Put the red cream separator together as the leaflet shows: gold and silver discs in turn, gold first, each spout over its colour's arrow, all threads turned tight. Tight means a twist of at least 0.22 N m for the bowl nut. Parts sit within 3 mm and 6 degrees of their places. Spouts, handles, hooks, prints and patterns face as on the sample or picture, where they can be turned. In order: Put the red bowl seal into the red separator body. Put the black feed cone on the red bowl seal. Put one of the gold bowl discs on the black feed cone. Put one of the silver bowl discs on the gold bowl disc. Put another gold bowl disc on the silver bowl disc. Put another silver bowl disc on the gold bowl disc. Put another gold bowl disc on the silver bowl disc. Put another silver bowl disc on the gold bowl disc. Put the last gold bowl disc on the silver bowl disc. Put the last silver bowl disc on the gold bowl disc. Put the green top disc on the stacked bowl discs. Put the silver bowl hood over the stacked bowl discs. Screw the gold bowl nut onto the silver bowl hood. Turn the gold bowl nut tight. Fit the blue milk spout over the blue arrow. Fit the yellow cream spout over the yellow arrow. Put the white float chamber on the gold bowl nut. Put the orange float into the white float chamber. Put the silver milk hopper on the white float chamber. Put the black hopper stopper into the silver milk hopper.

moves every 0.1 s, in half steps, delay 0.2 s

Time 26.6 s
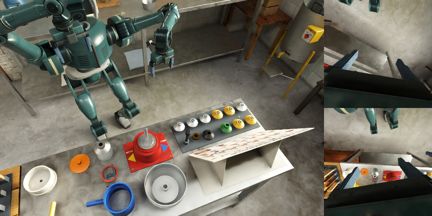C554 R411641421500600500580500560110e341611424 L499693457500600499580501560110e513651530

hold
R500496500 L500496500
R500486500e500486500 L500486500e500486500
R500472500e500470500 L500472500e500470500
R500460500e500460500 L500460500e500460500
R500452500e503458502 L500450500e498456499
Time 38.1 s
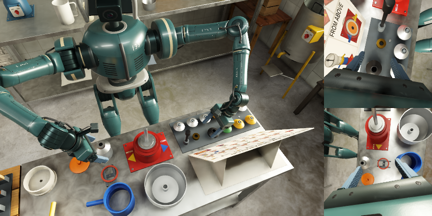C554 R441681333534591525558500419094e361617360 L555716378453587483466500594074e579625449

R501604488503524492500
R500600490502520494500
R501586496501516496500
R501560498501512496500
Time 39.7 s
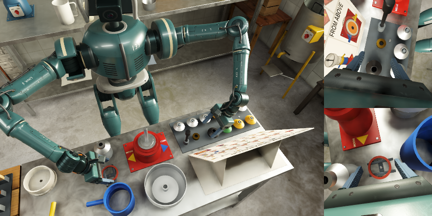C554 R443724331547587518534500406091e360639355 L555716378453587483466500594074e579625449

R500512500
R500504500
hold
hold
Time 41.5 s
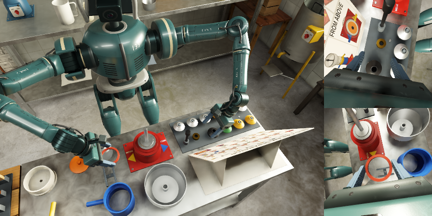C554 R450691336547587517534500406075e359626358 L555716378453587483466500594074e579625449

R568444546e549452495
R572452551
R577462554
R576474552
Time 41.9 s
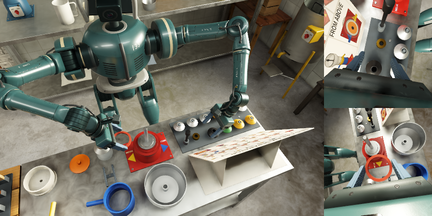C554 R466674347547587517534501406075e370613357 L555716378453587483466500594074e579625449

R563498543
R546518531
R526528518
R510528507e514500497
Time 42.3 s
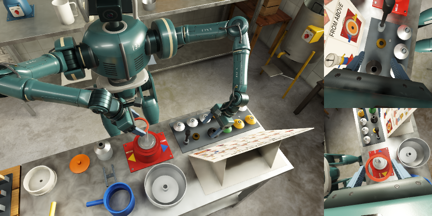C554 R481671357547587517534501406075e383609355 L555716378453587483466500594074e579625449

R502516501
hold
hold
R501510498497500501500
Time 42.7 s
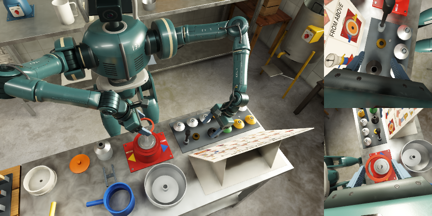C554 R483675359547586518534501406075e385609354 L555716378453587483466500594074e579625449

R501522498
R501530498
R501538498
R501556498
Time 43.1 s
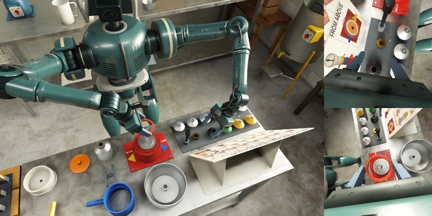C554 R483678359547587517534499406075e386610354 L555716378453587483466500594074e579625449

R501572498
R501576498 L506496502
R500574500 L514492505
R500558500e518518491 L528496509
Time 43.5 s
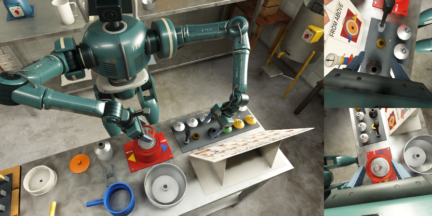C554 R484689359547587517534500406075e388614351 L555716378453587483466500594074e579625449

R499542497e518510495 L535502512502500501500
R501528498e512510496 L531506511
R500520500 L520506506
hold
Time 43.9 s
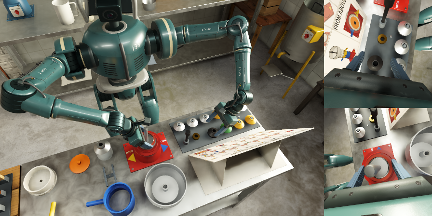C554 R484703359547587517534500406075e392619349 L561715380453586483466500594074e580626451

R498508499 L504502501
hold
hold
R498508499499498502517
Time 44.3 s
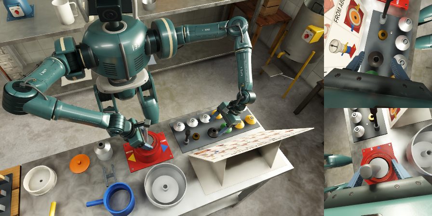C554 R484705359547586517534500406075e392620349 L563716381453586483466500594074e580627452

L499500497
R499508502499500502500
hold
R496506509 L499500502
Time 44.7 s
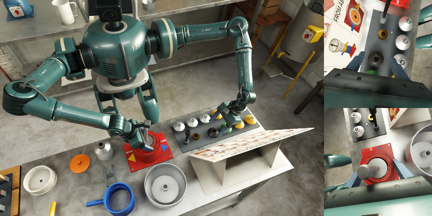C554 R484705358548586517535500406087e392621348 L563716381453586483466499594074e580627452

R496496509 L500512500
R496484507 L502524501
R482476498 L503536499
R460482495 L501542498e499510477
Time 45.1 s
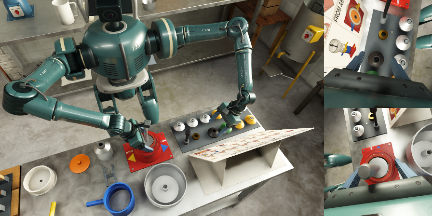C554 R483705359547587517535500406092e392620349 L563717381453586483466499594074e580628451

R432490493 L500536500e497504476
R410498494 L500524500498500499470
R400504495 L500514500
R397506495e388542533
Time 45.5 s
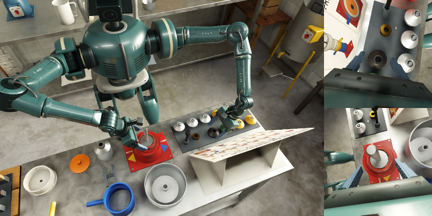C554 R475701358547587517535500406092e382619351 L564725381452586483466499594074e580630447

R397508495e382560543
R398510494e392562552
R402508494e406558560 L500500500
R410508497e421550563
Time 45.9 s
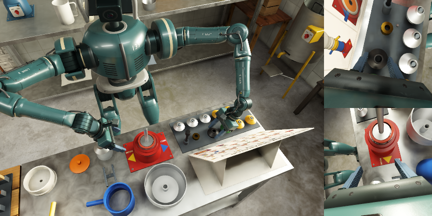C554 R452702357547586517535499406092e357627358 L564727380453586482466500594054e580631446

R433506498e450532548
R461504497e473516530
R484502499
R496500499
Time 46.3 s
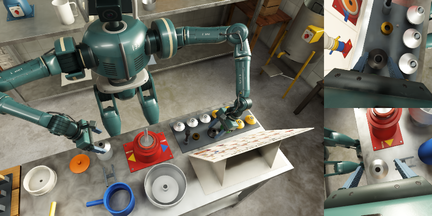C554 R434703356547586517535499406092e339637372 L564727380453586482465500594054e580631446

hold
hold
L500486500
L496466499
L483442496
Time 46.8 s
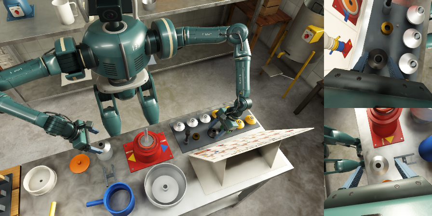C554 R431703356547587517535499406092e338638373 L564727380453586482465500594054e580631446

L470424491
L451418486
L435420482
L424426480
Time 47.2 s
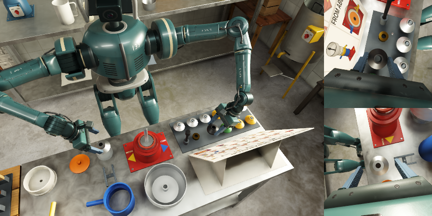C554 R432703356547587517535499406092e338638373 L559713379453586482465501594054e578621450

L420434479
L416440477e471448478
L414444478500500500500
L410446475
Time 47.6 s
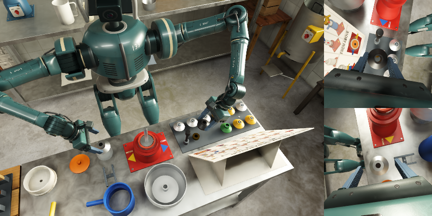C554 R431703356547587517535499406092e338638373 L544699376453587483466500594054e575613449

L410450475e476474474
L408452476e486492474
L409456477e491500470
L409456474e489500463
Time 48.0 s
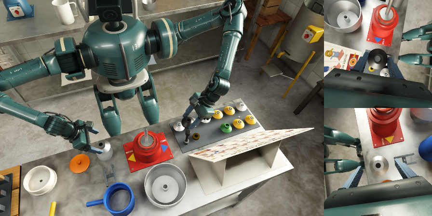C554 R431703356547587517535499406092e338638373 L524687370454587483466500594054e568603443

L407456473e483500457
L409458474e480500455
L416462477e476498457
L441472484e482500469
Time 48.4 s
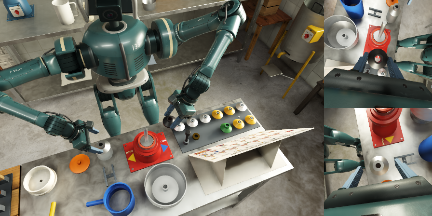C554 R432703356547587517535499406092e338638373 L503677365453587483466500594054e564602435

L463482490e489500481
L483492496e494500491
hold
hold
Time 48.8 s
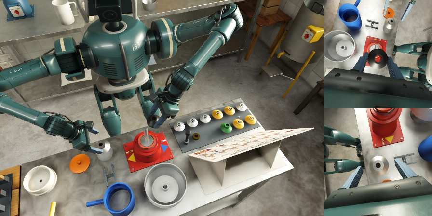C554 R431703356547587517535499406092e338638373 L489670362453587483466500594054e560602427

hold
L488502492498492499500e501506491
L477506484498482499500e503520478
L467512480500476500500e508542467
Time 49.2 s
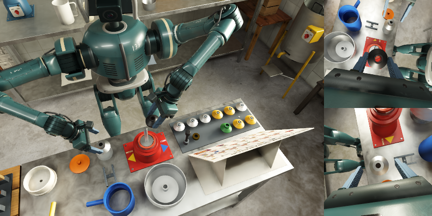C554 R432703356547587517535499406092e338638373 L488670361453587483465500594054e560602427

L467514478499474502500e514564458
L478516483499480502500e512558467
L488520489499488502500e507544478
L494524498e505530486
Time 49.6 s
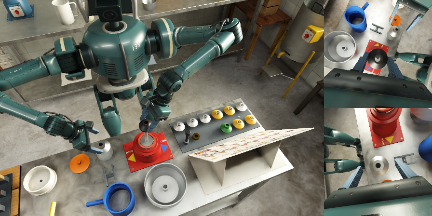C554 R431703356547587517535499406092e338638373 L482673357457587475450500586054e561611420

L497522501e503516492
L501520503e501508496
Le498506496
hold
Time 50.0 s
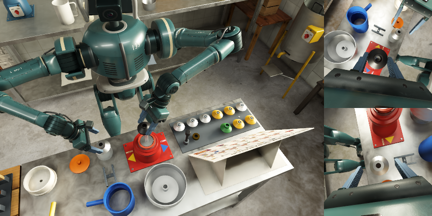C554 R432703356547587517535499406092e338638373 L481675356457586472447501584054e563617417

hold
L502508504
L504498505e492480504
hold
L502498501
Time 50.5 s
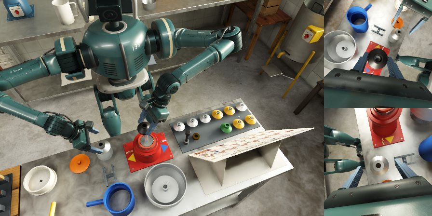C554 R431703356547587517535499406092e338638373 L481675356457586472447501585054e563617417

L500510500
L500518500
L500514500
hold
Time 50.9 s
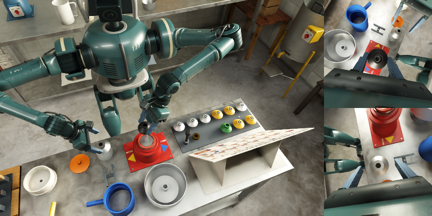C554 R432703356547587517535499406092e338638373 L481677357457586473447500585054e562616417

hold
hold
L500500500e501506498
R500498500 L500506500e501512498
Re499512502 L500514500e501516498
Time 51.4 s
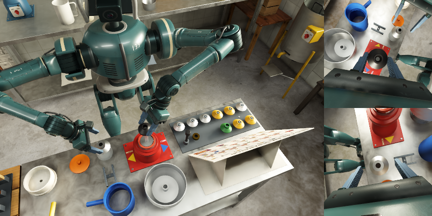C554 R431703356547587517535499406092e338638373 L481678357457586473447500585054e562616417

Re498518503 L500520500e500522500
Re498522503 L500526500e500528500
R500498500e497526505 L500530500e500532500
Re498528503 L500534500e500534500
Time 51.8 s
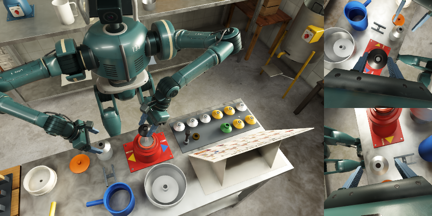C554 R431703356547587517535499406092e337640374 L481681357457586473447500585054e563619417

Re498528503 L500538500e500534500
Re498526503 L500540500e498534499
Re501526503 L500538500e498536499
Re501530503 L500536500e500538500
